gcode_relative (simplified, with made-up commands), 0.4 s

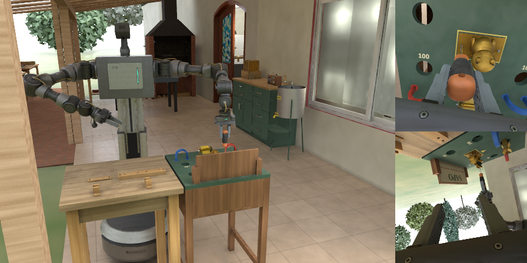R 436 -34 273, 24 88 -42, -96 26 0, 51. L 484 579 185, 0 0 -100, 7 -100 0, 33. Base. Camera 2307 184 747, -95 12 -28, 13 99 -1

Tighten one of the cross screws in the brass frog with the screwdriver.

T2 G91 G1 X0.1 Y0.1 Z-8.3 A0.0 B0.1 C-2.9 S0.3
